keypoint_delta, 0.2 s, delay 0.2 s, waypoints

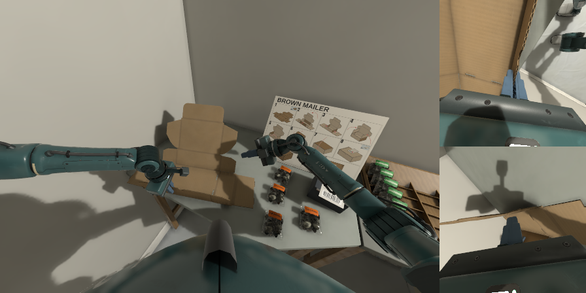R 108 462 442, -78 56 28, 33 75 -58, 0. L -188 507 302, 5 99 14, -21 15 -97, 3. Base. Head 0 43. Camera 561, 0 68 73, 100 0 0

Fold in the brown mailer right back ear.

R476521487527519529544525541 L500503499501499504499501495 B500500500
